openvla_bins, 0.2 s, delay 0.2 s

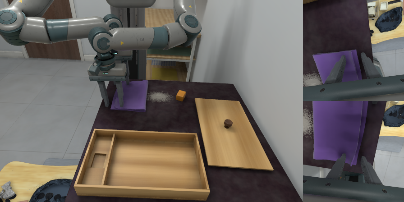R -142 -93 898, 4 79 61, -100 0 7, 48. L -150 9 765, 5 79 61, -100 0 7, 48. Base. Camera 497, 4 -79 -61

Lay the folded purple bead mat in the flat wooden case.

133 129 128 128 128 128 32 133 129 128 128 128 128 34 128 128 128
